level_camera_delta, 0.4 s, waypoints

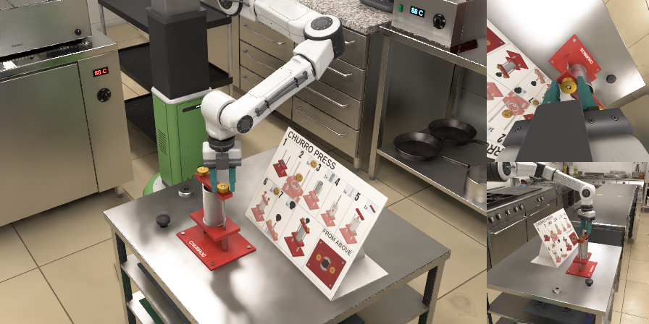R -61 903 1325, 0 100 0, -100 0 -5, 36. Base. Camera 1949, -1 53 85, 100 1 0

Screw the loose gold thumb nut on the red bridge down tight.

R500500500500399501500 B500500500
